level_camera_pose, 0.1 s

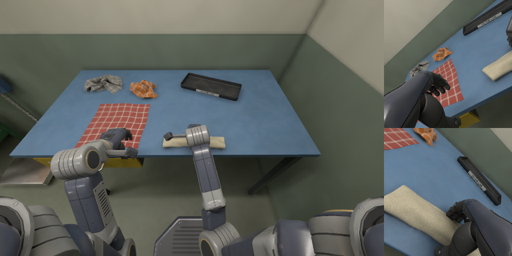R 3 586 377, 0 100 2, -1 -2 100, 69, tips 15 6 125, 21 90 126, 4 89 125, -13 90 122, -27 91 109. L -248 485 285, -1 99 17, 8 17 -98, 60, tips 15 -9 124, 21 -84 125, 4 -84 125, -13 -85 121, -28 -87 109. Base. Head 0 52. Camera 1463, 0 79 61, 100 0 0
R501646344500600502499498600069t500500500i500500500m500500500r500500500l500500500 L438621321499599517508517402060t500500500i500500500m500500500r500500500l500500500 B500500500 E500500

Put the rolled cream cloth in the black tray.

R501646344500600502499498600065t500502500i500497500m500499500r500497500l500498501 Lm500499500
